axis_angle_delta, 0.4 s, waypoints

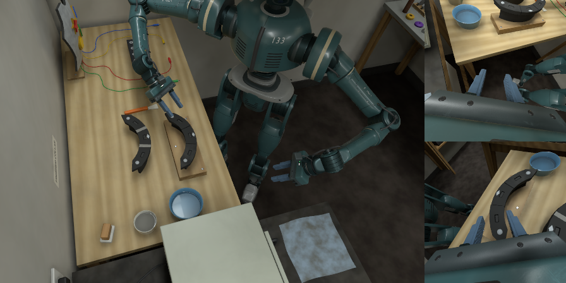R 355 -218 144, 11 72 -69, 99 -14 1, 49. L 410 241 126, 18 -69 -70, -97 -24 -1, 40. Base. Camera 1061 258 1139, -53 -23 -82, -47 88 6

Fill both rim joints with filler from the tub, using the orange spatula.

right position: -0.4 -5.1 1.4; rotation: -0.54 0.01 0.84 17.5; gripper: 4.2
left position: 0.0 0.0 0.0; rotation: 0.12 -0.99 0.00 0.1
